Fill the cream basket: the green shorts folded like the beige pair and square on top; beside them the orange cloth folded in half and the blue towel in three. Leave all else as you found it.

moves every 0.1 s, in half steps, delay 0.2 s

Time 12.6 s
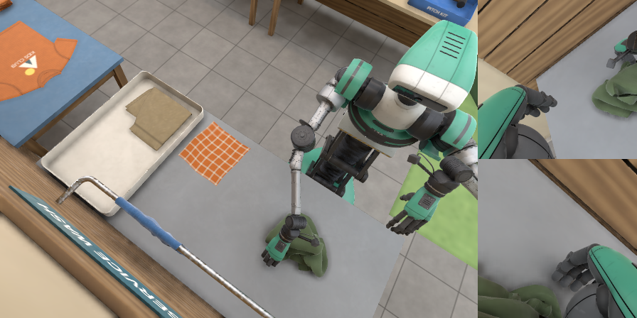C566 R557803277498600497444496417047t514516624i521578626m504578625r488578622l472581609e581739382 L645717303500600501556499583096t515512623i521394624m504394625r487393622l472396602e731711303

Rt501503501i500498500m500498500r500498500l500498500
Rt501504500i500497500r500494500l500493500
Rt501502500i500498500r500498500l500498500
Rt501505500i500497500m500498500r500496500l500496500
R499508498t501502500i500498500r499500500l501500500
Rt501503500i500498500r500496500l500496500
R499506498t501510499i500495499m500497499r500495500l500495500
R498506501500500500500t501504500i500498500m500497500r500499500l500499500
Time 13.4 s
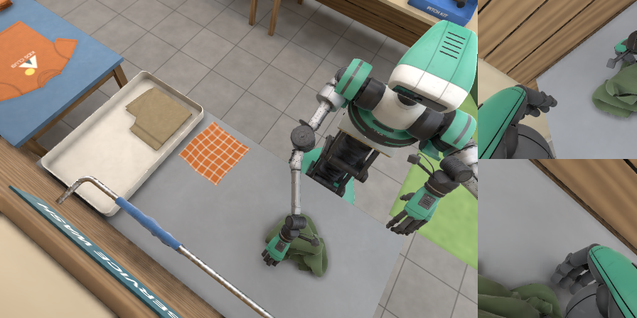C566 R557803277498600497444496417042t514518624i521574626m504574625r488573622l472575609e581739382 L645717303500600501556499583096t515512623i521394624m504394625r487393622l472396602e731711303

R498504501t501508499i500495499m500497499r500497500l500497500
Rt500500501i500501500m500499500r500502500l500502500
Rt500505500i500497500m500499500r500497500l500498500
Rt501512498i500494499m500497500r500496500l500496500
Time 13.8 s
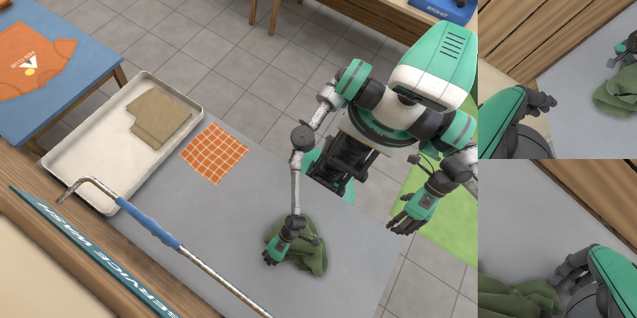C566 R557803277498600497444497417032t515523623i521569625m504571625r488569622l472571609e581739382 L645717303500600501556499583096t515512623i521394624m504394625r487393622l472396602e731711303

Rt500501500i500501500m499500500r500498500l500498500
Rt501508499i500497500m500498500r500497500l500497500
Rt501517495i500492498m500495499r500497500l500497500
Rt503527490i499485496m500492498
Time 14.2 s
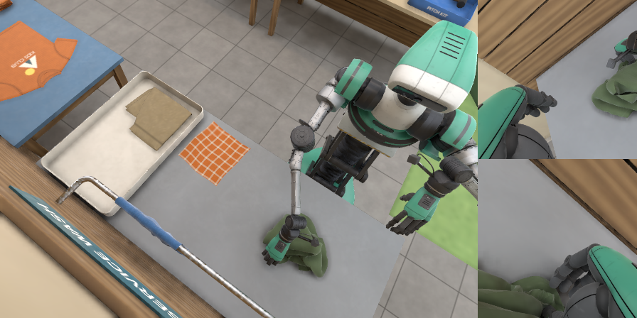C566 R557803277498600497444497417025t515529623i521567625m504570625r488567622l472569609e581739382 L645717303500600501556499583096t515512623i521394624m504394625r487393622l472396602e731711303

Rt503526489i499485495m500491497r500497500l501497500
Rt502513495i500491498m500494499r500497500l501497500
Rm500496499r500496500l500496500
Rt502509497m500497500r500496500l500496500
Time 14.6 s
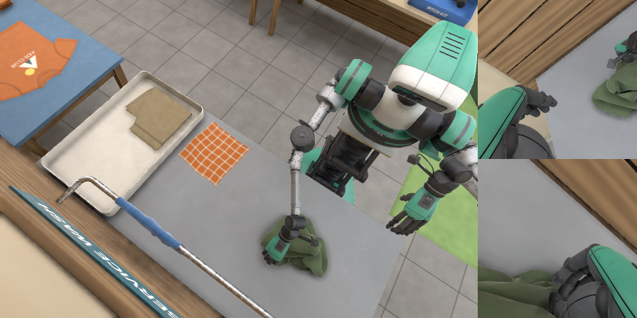C566 R557803277498600497444496417000t516545619i521559623m504560623r488562622l473564609e581740382 L645717303500600501556499583096t515512623i521394624m504394625r487393622l472396602e731711303

Ri499490497m500497500r500496500l500496500
Rt501508497i499491497
R500502500t502513494i499488496m500496499r500497500l500498500
Rt502513495l500498500
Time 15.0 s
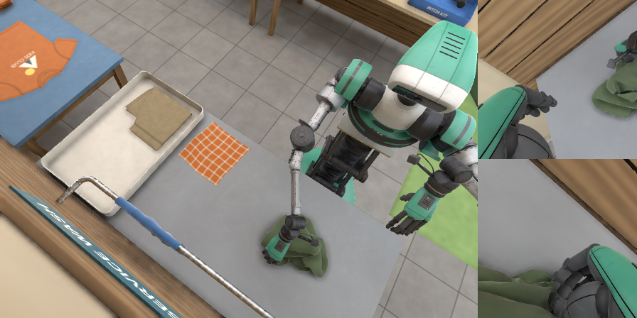C566 R557803277498600497444496417000t516545620i521559624m504558623r488557622l472559609e581739382 L645717303500600501556499583096t515512623i521394624m504394625r487393622l472396602e731711303

Rt503522489i499483493m500494498
Rt503524487i499481492m501494498r500499500
Rt504524486i499480492m501494498r500499500l500498500
Rt504525486i499479492m500494498r500498500
Ri499478491m500494498
Rt504526485m500494498r500498500l500498500
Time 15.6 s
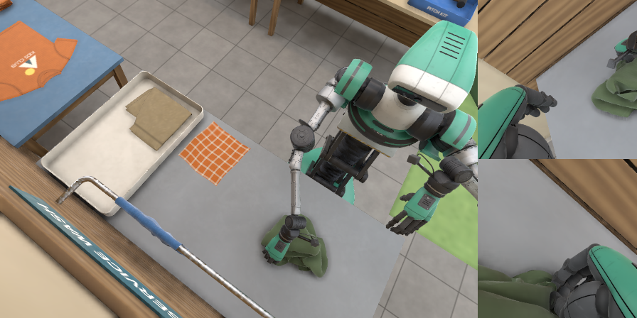C566 R557803277498600497444496417000t515546620i519559625m504554623r488554622l472556609e581739382 L645717303500600501556499583096t515512623i521394624m504394625r487393622l472396602e731711303

Ri500477490m501493497r500498500
Rt504526484
Rl500499500
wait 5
R500498500
R500492503
R500484503498500501500
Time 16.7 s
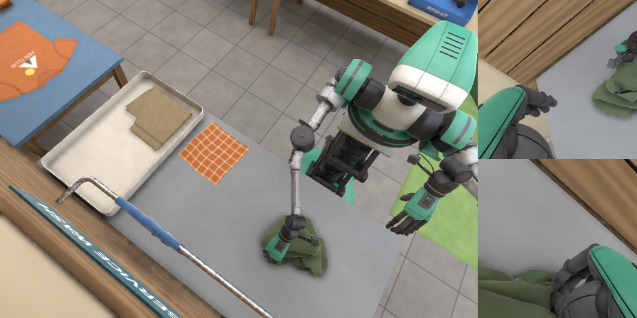C566 R557803277498600497444496417000t516547620i520559625m505553623r488552622l472554609e581740382 L645717303500600501556499583096t515512623i521394624m504394625r487393622l472396602e731711303

R500476506
R501468507498500501500
R501462510498500501500
R501458510497500503500e477496520
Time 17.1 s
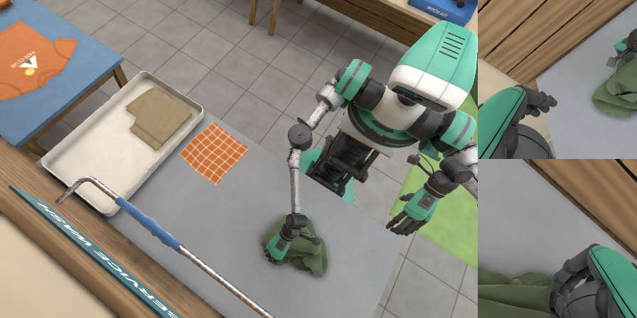C566 R557799278497600496444495417000t516547620i520559625m505553623r488552622l472554609e577738384 L645718303500600501556499583096t515512623i521394624m504394625r487393622l472396602e731711303

R501454510
R501452510496500501500
R501448510496500501500
R501450513497500503500
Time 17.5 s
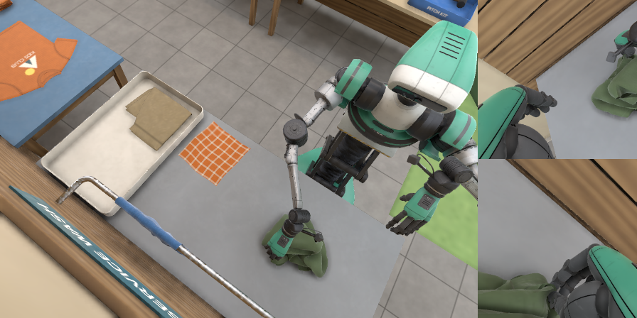C566 R557791280496600494444493417000t516547620i520559625m505553623r488552622l472554609e573737387 L645717303500600501556499583096t515512623i521394624m504394625r487393622l472396602e731711303

R501450513497500503500
R501450510497500503500
R501452510
R501456510498500501500
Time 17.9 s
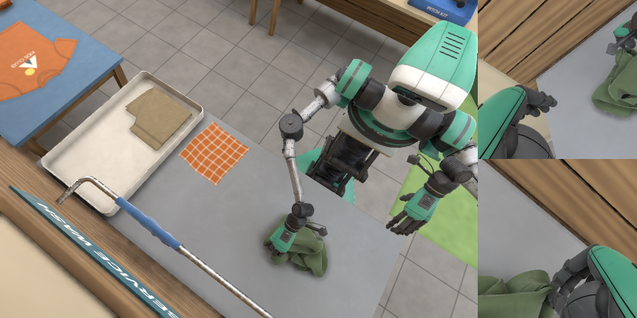C566 R557781282494599491444489418000t516547620i520559625m505553623r488552622l472554609e569734391 L645718303500600501556499583096t515512623i521394624m504394625r487393622l472396602e731711303

R499460508496500501500
R501464507
R501472507498500501500
R501480504
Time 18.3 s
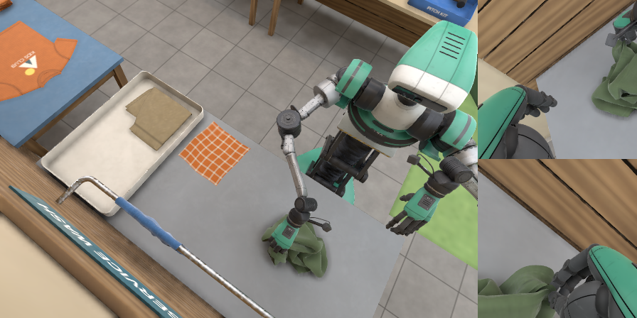C566 R557772284493599489444487418000t516547620i520559625m505553623r488552622l472554609e566731394 L645718303500600501556499583096t515512623i521394624m504394625r487393622l472396602e731711303

R500486503
hold
hold
hold
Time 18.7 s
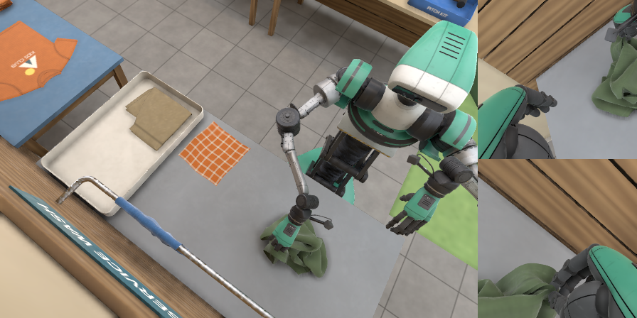C566 R557768284492599489445486418000t516547620i520559625m505553623r488552622l472554609e564730395 L645718303500600501556499583096t515512623i521394624m504394625r487393622l472396602e731711303

hold
hold
hold
hold
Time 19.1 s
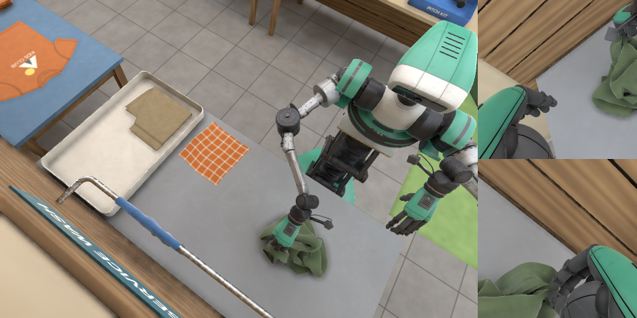C566 R557768284492599489444486418000t516547620i520559625m505553623r488552622l472554609e564730395 L645718303500600501556499583096t515512623i521394624m504394625r487393622l472396602e731711303

R501498502
R501494502
R500488503498500501500
R500478506497500503500
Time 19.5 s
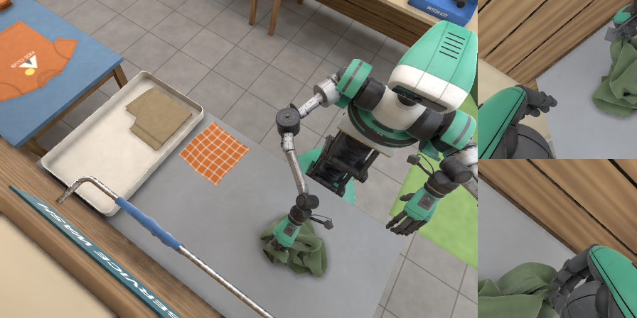C566 R557768285492599489445486418000t516547620i520559625m505553623r488552622l472554609e564730395 L645718303500600501556499583096t515512623i521394624m504394625r487393622l472396602e731711303

R499470508496500501500
R499462508496500501500
R499454508494500502500
R501446510495500504500
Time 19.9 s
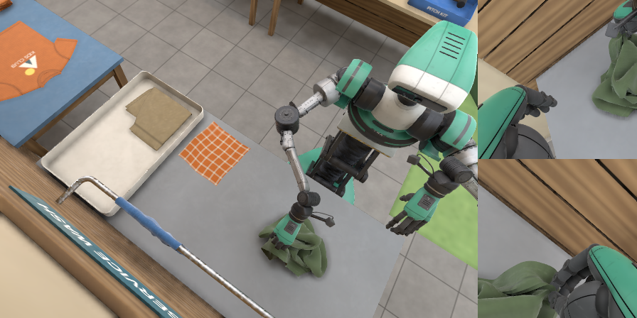C566 R557762286491599486445483418000t516547620i520559625m505553623r488552622l472554609e563728397 L645718303500600501556499583096t515512623i521394624m504394625r487393622l472396602e731711303

R499440511494500505500
R501436513493500504500
R499432514493500504500
R500428516493500504500e492486509
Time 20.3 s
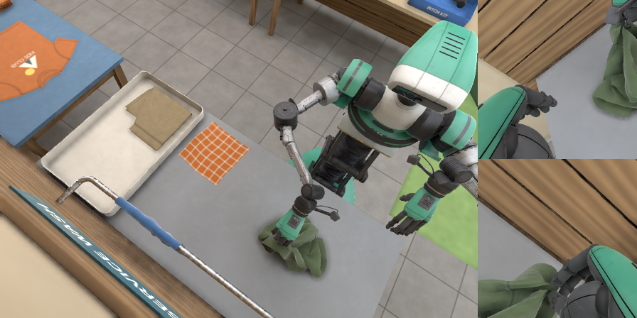C566 R557750288487597482445478419000t516547620i520559625m505553623r488552622l472554609e561724399 L645718303500600501556499583096t515512623i521394624m504394625r487393622l472396602e731711303

R498424515492500507500e492484512
R498424515492500507500
R499422514490500506500
R500424516491500505500
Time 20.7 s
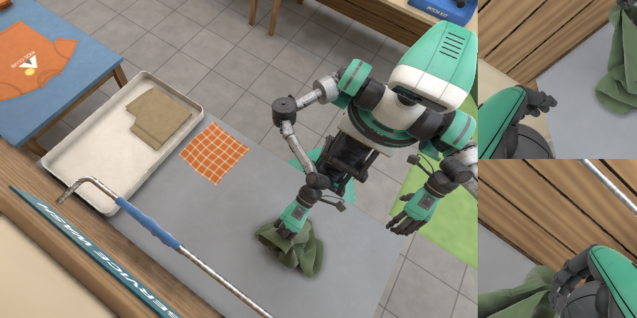C566 R556735291483596476446471421000t516547620i520559625m505553623r488552622l472554609e559720402 L645717303500600501556499583096t515512623i521394624m504394625r487393622l472396602e731711303

R499426517491500505500
R499426514491500505500
R498430513491500505500
R498432513491500505500
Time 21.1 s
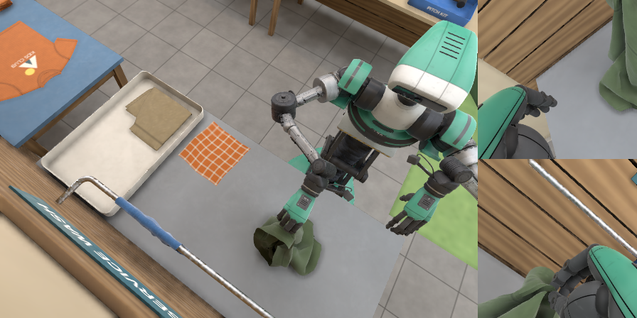C566 R556720293480593470448464423000t516547620i520559625m505553623r488552622l472554609e557715404 L645718303500600501556499583096t515512623i521394624m504394625r487393622l472396602e731711303

R498436513492500507500
R498440513492500507500
R499440511490500506500
R499438511490500506500
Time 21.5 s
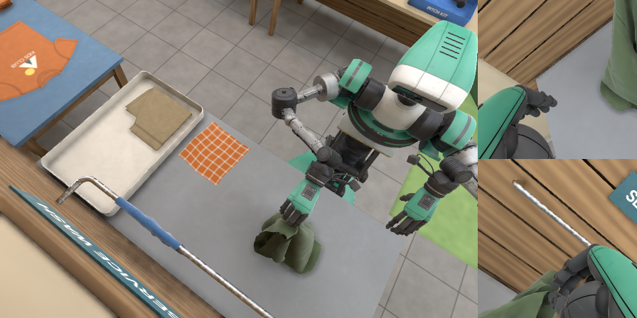C566 R555708295476591465449458425000t516547620i520559625m505553623r488552622l472554609e557711405 L645718303500600501556499583096t515512623i521394624m504394625r487393622l472396602e731711303

R498436513490500506500
R495434512490500506500
R496432511488500508500
R496432511488500508500
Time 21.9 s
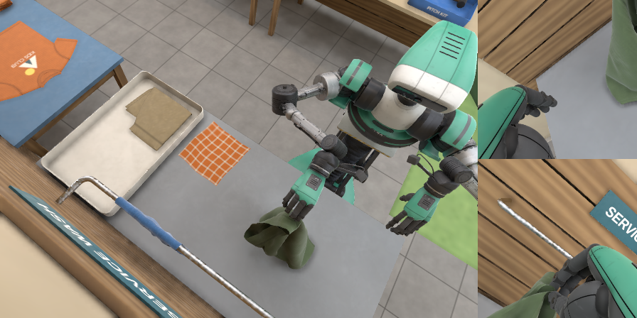C566 R554695297472587459451450428000t516547620i520559625m505553623r488552622l472554609e557707406 L645718303500600501556499583096t515512623i521394624m504394625r487393622l472396602e731711303

R496430514488500508500
R496430514488500508500
R496430514488500508500
R496434511488500508500
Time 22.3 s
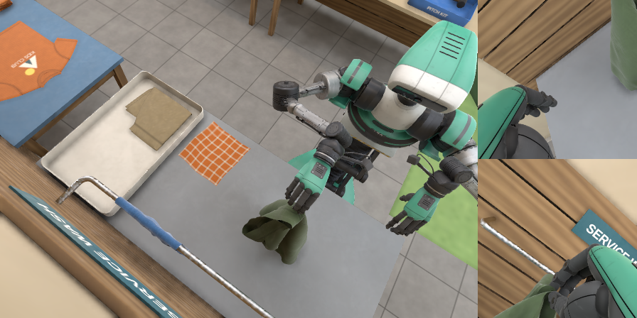C566 R553681300467581452455442433000t516547620i520559625m505553623r488552622l472554609e557703407 L645718303500600501556499583096t515512623i521394624m504394625r487393622l472396602e731711303

R496434511488500508500
R498436513488500508500
R496436514488500508500
R496440511488500508500
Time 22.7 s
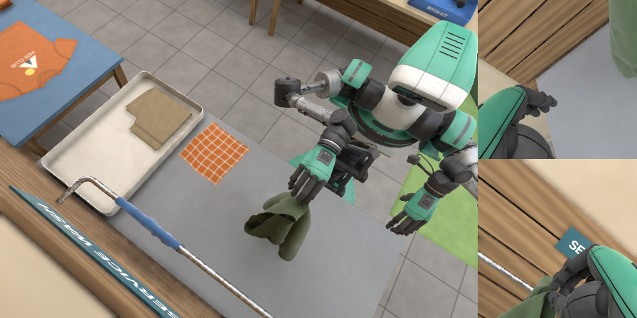C566 R552667302463575445458434438000t516547620i520559625m505553623r488552622l472554609e558699408 L645718303500600501556499583096t515512623i521394624m504394625r487393622l472396602e731711303

R496444511488500508500
R498450510490500506500
R497452508491500505500e505494496
R498458507491500505500
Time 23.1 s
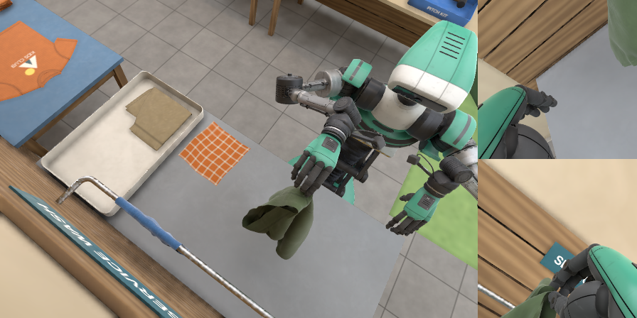C566 R551655304459568440462427443000t516547620i520559625m505553623r488552622l472554609e558695408 L645718303500600501556499583096t515512623i521394624m504394625r487393622l472396602e731711303

R498462507491500505500
R498468507493500504500
R500474506495500504500
R501482504497500503500
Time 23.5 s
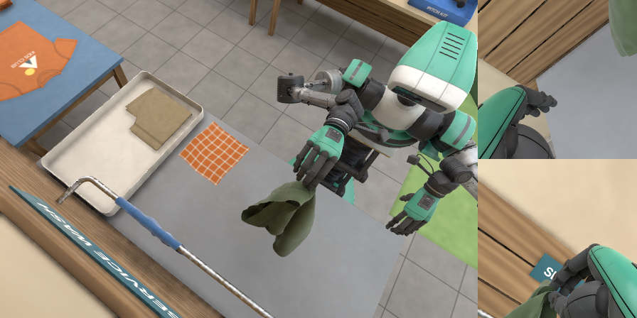C566 R550646305457563436465422448000t516547620i520559625m505553623r488552622l472554609e559693408 L645718303500600501556499583096t515512623i521394624m504394625r487393622l472396602e731711303

R500488503
hold
R501496502
hold
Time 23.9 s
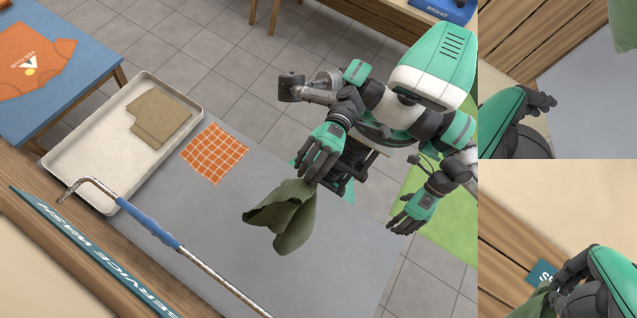C566 R550643305456562435466421449000t516547620i520559625m505553623r488552622l472554609e560692408 L645718303500600501556499583096t515512623i521394624m504394625r487393622l472396602e731711303

hold
hold
hold
R501496502
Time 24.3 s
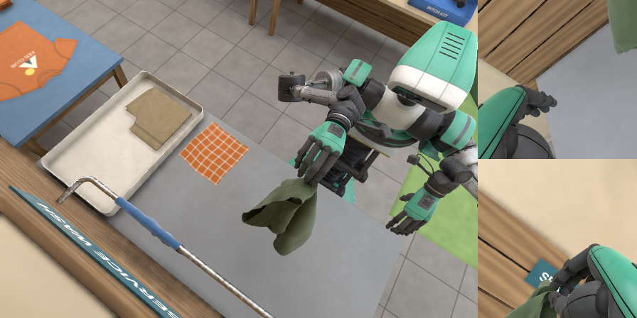C566 R550643305456562435466421449000t516547620i520559625m505553623r488552622l472554609e560692408 L645718303500600501556499583096t515512623i521394624m504394625r487393622l472396602e731711303

hold
hold
R503498503
hold
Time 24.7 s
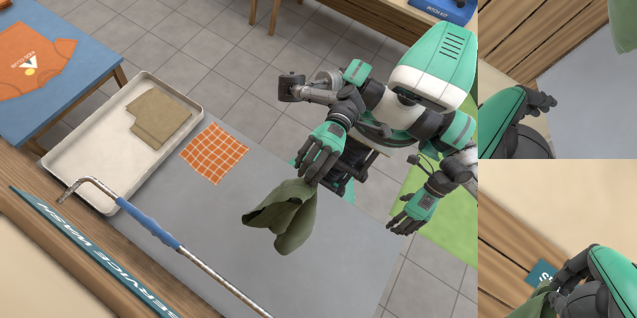C566 R550643305456562435466421449000t516547620i520559625m505553623r488552622l472554609e560692408 L645718303500600501556499583096t515512623i521394624m504394625r487393622l472396602e731711303

hold
hold
hold
hold
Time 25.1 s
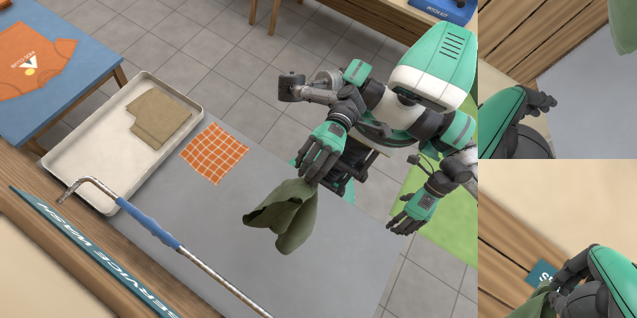C566 R550643305456562435466421449000t516547620i520559625m505553623r488552622l472554609e560692408 L645718303500600501556499583096t515512623i521394624m504394625r487393622l472396602e731711303

hold
hold
hold
hold
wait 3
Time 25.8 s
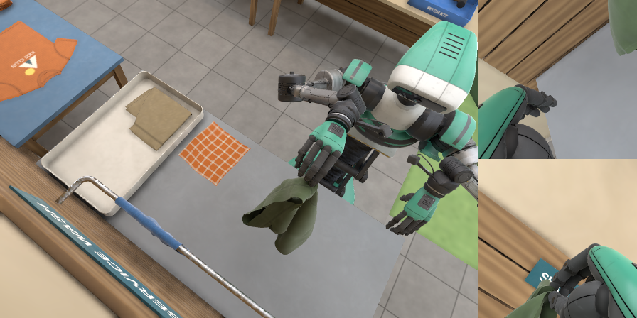C566 R550643305456562435466421449000t516547620i520559625m505553623r488552622l472554609e560692408 L645718303500600501556499583096t515512623i521394624m504394625r487393622l472396602e731711303

hold
hold
hold
hold
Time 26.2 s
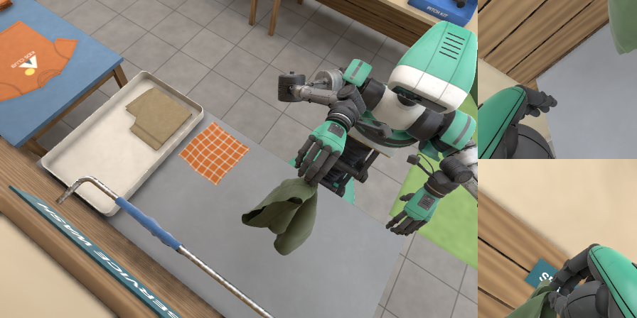C566 R550643305456562435466421449000t516547620i520559625m505553623r488552622l472554609e560692408 L645718303500600501556499583096t515512623i521394624m504394625r487393622l472396602e731711303

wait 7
L500500497501500502500t500499500i500501500r500501500l500501500
R503498503499498498500 L500500494503500503500t500494502i500503501m500502500r500502500l500501501e514494504
R505498503 L502498487504502505500t500499500i500501500r500502500
R508498506499496498500 L503498482505502509500t500499500i500501500m500503500r500502500l500502501
R509500508499494498500 L502500475508502512500i500501500l500501501
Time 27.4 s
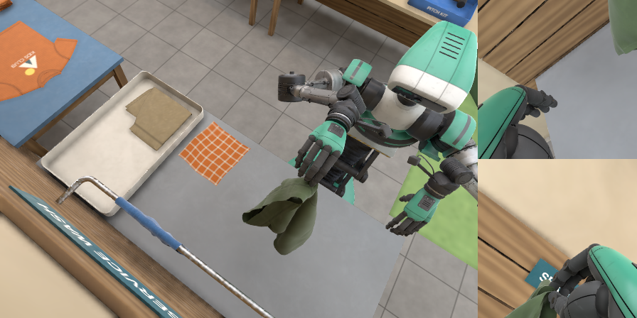C566 R550643306456562435465421449000t516547620i520559625m505553623r488552622l472554609e560692408 L645718302499600502557499582096t515510624i521396625m504394625r488394622l472397603e732711303

R509498508499492498500 L502500469509504513500t500499501i500502501m500502500r500502500l500501501
R512498508499492498500 L501498465510504515500
R516498510499490498500 L501500462512504516500t500498500i500502500m500502500r500502500l500499500
R518498511497488497500 L501500459513504518500t500494501i500503500m500501500l500501501
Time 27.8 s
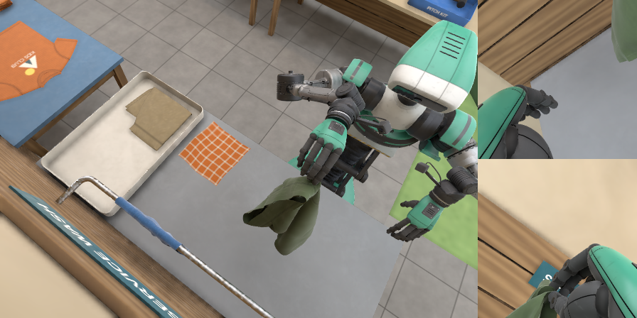C566 R552643307460562432467421448000t516547620i520559625m505553623r488552622l472554609e559693410 L645718297491599508559499581096t515509624i521397625m504397625r488397622l472398603e738713305

R518498514497488497500 L501500459514504519500t500498500i500501499m500502500r500502500l500502501
R519498513499488496500 L498500459516506521500t500497501i500501500
R520498514499486496500 L499500456516506521500t500491502i500505501m500504500r500502500l500501501
R522498513498486494500 L499500456516504521500t500499500i500501500m500501500r500502500
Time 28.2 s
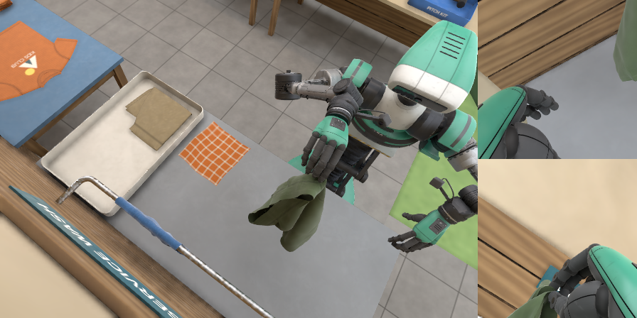C566 R556643308466561428470421447000t516547620i520559625m505553623r488552622l472554609e557694411 L644718289480597517561498579091t515505624i521401625m504399625r488399622l472400605e742716306

R523498514496484495500 L497502457516504521500t500497501i500504501m500502500r500503500l500501500
R523498514496484495500 L495502461514504522500t500506499i500499500r500502500
R523498517497484497500 L494502463514504522500t500502499i500501500m500503500r500502500
R524498516499482496500 L494502468516504521500m500502500l500500501
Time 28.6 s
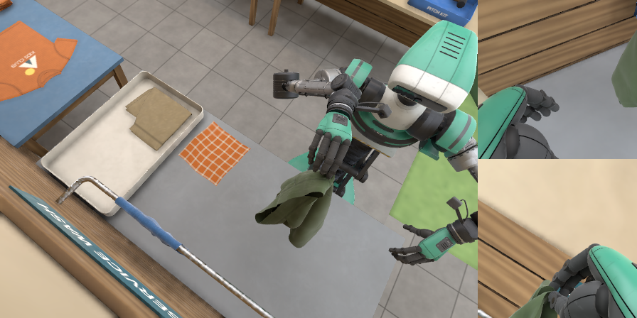C566 R561643311475561424473421445000t516547620i520559625m505553623r488552622l472554609e556696414 L643718281467590529564498577084t515501626i521403626m504401625r488401622l472402605e745719307

R526498517498482494500 L489502472514506519500t500499499i500501499m500502500r500502500l500501501
R526498517498482494500 L487502477516506518500t500499500i500500499
R526498517496482495500 L484504479517506517500t500491501i500504500m500504500r500502500l500502501
R527500516496482495500 L480504480520506517500t500499500i500501500m500502500l500501500
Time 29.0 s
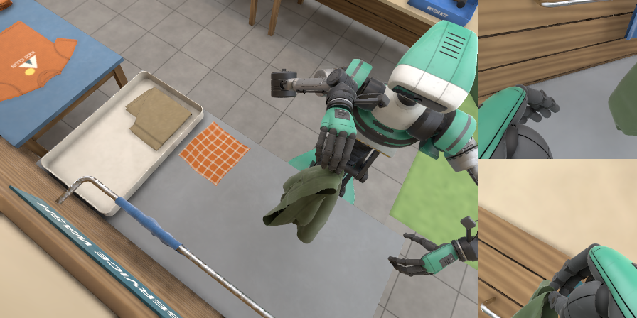C566 R567643314488560421478420444000t516547620i520559625m505553623r488552622l472554609e554699417 L640718273455579541567500574083t515503625i521405625m504404625r488404621l472403606e744723307

R526500517498482494500 L477506480521506518500t500498500i500504500r500502500l500502501e478514493
R526498517498480494500 L474506483523506520500t500492500i500507500m500503500
R527498516498480494500 L471508485523508520500t500499499i500501500m500501500r500502500l500502501
R527498516496482495500 L470510487521508521500t500499500i500501500m500502500
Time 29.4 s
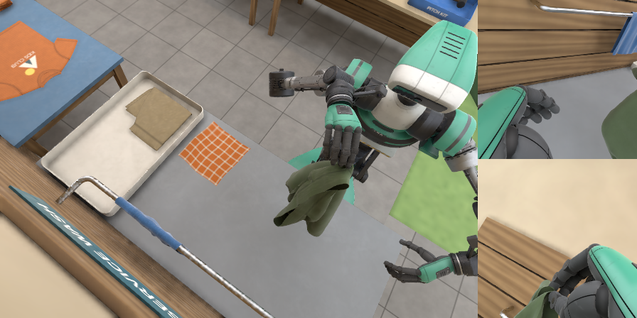C566 R572643317499558419482420443000t516547620i520559625m505553623r488552622l472554609e553701419 L636719270448567553570498571077t515499625i521408625m504407625r488406621l472405607e740726306

R526500517496482495500 L468510485521508521500t500503499i500498500r500502500l500502501
R526498517498482494500 L467510487524508521500
R524498516498482494500 L465510491524508521500t500500499i501500500m500501500r500502500
R526498514498482494500 L465510491523508520500t500499500i500501500
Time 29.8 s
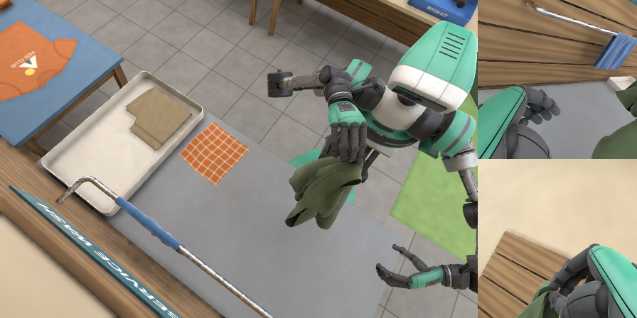C566 R579643320514556418487419443000t515547620i520559625m505553623r488552622l472554609e552704420 L629720267443547567575498566072t515496625i521410625m504409625r488408621l472407608e730732304

R526500514496482495500 L468510491523508520500t500498500m500502500r500502500l500501501
R523498514497484497500 L469510492521506518500i500501500
R522500513499484496500 L471510494520506517500t500498500i500502500m500502500r500502500l500502501
R522498513498486494500 L472508495516506515500t500495500i500503500m500501500
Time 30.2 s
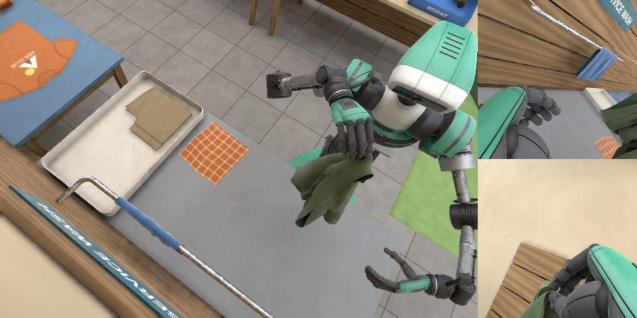C566 R584643323524553419491418443000t515547620i520559625m505553623r488552622l472554609e552706421 L622721265442529576579498561071t515496624i521411625m504410625r488410621l472408608e722736304

R520500514498486494500 L473508497515504514500t500498500m500502500r500502500l500502501
R519498513497486497500 L479506497513504512500
R518498511497488497500 L483506499511504509500t499500500i500501500m500502500r500502500l500502500
R518498508497488497500 L489504499508502506500l500499499
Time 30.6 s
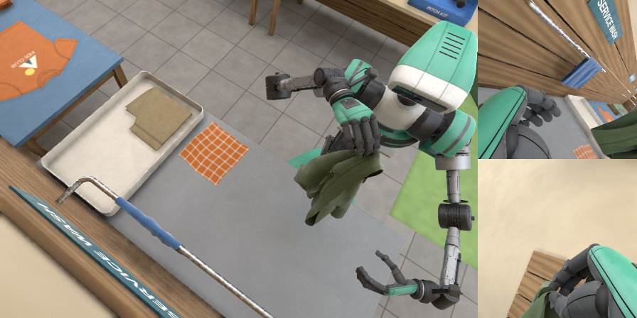C566 R589643325534551421495417444000t515547620i520559625m505553623r488552622l472554609e552708421 L616723264443512581582499558065t515492624i521413625m504412625r488412621l472410609e713739305

R516498510497490497500 L493500501m500501500l500500499
R514498509500490497500 L497500500503500503500
R512498508500492497500 Ll500501501
R510498505499494498500 L501500502500500500500
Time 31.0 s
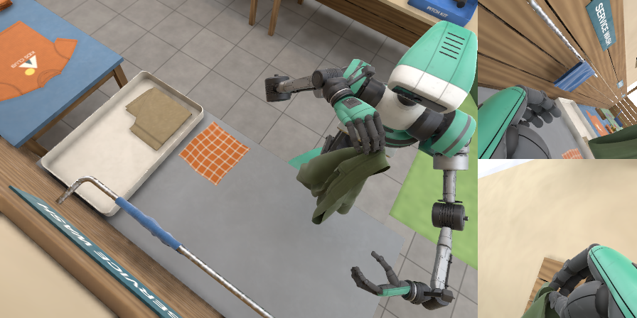C566 R593643327542549424498416445000t515547620i520559625m505553623r488552622l472554609e552710420 L614724264444504583583500556064t515492624i521414625m504414625r488414621l472411609e709739305

R507500505499494498500
R505498503
R503498503 L500498500
hold
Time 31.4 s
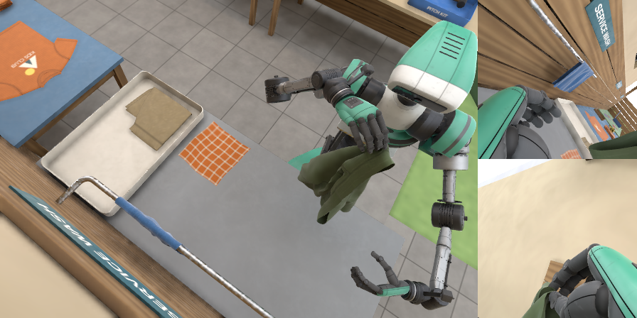C566 R595643328546548426500416445000t515547620i520559625m505553623r488552622l472554609e552711419 L614724264444504583583500556063t515492624i521414625m504414625r488414621l472412610e709740305

hold
R501498502
hold
hold
